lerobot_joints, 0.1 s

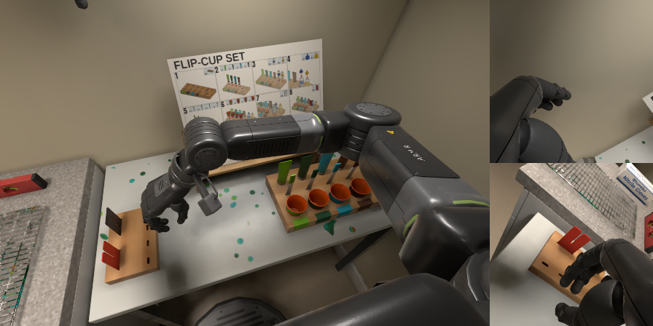R joints 74 24 -84 112 79 -58 -6, 324 65 149, -1 0 -100, -4 100 0, 18, tips 15 30 125, 24 63 126, 6 63 125, -10 40 67, -21 40 60. L joints 106 12 -55 61 56 -105 38, 582 93 513, 0 0 -100, -100 0 0, 96, tips 15 12 123, 21 -106 124, 4 -106 125, -13 -107 122, -28 -104 102. Torso joints 350. Base. Head -17 50. Camera 71 -23 617, 61 -19 -77, -29 -96 0
{"right_j1.pos": 73.5, "right_j2.pos": 24.0, "right_j3.pos": -83.8, "right_j4.pos": 112.4, "right_j5.pos": 79.4, "right_j6.pos": -58.4, "right_j7.pos": -6.1, "right_grip.pos": 19, "right_thumb_x.pos": 15.4, "right_thumb_y.pos": 30.4, "right_thumb_z.pos": 124.5, "right_index_x.pos": 23.7, "right_index_y.pos": 63.2, "right_index_z.pos": 125.6, "right_middle_x.pos": 5.9, "right_middle_y.pos": 63.3, "right_middle_z.pos": 125.2, "right_ring_x.pos": -9.8, "right_ring_y.pos": 40.3, "right_ring_z.pos": 66.5, "right_little_x.pos": -21.4, "right_little_y.pos": 39.5, "right_little_z.pos": 59.6, "left_j1.pos": 106.4, "left_j2.pos": 12.3, "left_j3.pos": -54.6, "left_j4.pos": 61.4, "left_j5.pos": 56.2, "left_j6.pos": -104.5, "left_j7.pos": 38.1, "left_grip.pos": 100, "left_thumb_x.pos": 15.1, "left_thumb_y.pos": 12.0, "left_thumb_z.pos": 123.1, "left_index_x.pos": 21.1, "left_index_y.pos": -105.7, "left_index_z.pos": 124.2, "left_middle_x.pos": 4.0, "left_middle_y.pos": -106.2, "left_middle_z.pos": 125.3, "left_ring_x.pos": -12.5, "left_ring_y.pos": -106.9, "left_ring_z.pos": 121.5, "left_little_x.pos": -28.1, "left_little_y.pos": -104.4, "left_little_z.pos": 102.2, "t1.pos": 350.1, "forward.pos": 0.0, "left.pos": 0.0, "turn_left.pos": 0.0, "pan.pos": -17.1, "tilt.pos": 49.9}

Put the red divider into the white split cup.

{"right_j1.pos": 74.0, "right_j2.pos": 13.1, "right_j3.pos": -84.6, "right_j4.pos": 104.9, "right_j5.pos": 75.4, "right_j6.pos": -58.5, "right_j7.pos": -0.4, "right_grip.pos": 19, "right_thumb_x.pos": 15.3, "right_thumb_y.pos": 31.0, "right_thumb_z.pos": 124.0, "right_index_x.pos": 24.2, "right_index_y.pos": 63.3, "right_index_z.pos": 126.1, "right_middle_x.pos": 5.7, "right_middle_y.pos": 63.6, "right_middle_z.pos": 125.7, "right_ring_x.pos": -10.3, "right_ring_y.pos": 40.3, "right_ring_z.pos": 66.4, "right_little_x.pos": -21.2, "right_little_y.pos": 39.5, "right_little_z.pos": 59.2, "left_j1.pos": 106.4, "left_j2.pos": 12.3, "left_j3.pos": -54.6, "left_j4.pos": 61.5, "left_j5.pos": 56.2, "left_j6.pos": -104.5, "left_j7.pos": 38.1, "left_grip.pos": 100, "left_thumb_x.pos": 15.1, "left_thumb_y.pos": 12.0, "left_thumb_z.pos": 123.1, "left_index_x.pos": 21.1, "left_index_y.pos": -105.6, "left_index_z.pos": 124.2, "left_middle_x.pos": 4.0, "left_middle_y.pos": -106.2, "left_middle_z.pos": 125.3, "left_ring_x.pos": -12.5, "left_ring_y.pos": -106.9, "left_ring_z.pos": 121.5, "left_little_x.pos": -28.1, "left_little_y.pos": -104.4, "left_little_z.pos": 102.2, "t1.pos": 350.2, "forward.pos": 0.1, "left.pos": 0.0, "turn_left.pos": 0.0, "pan.pos": -17.0, "tilt.pos": 49.9}
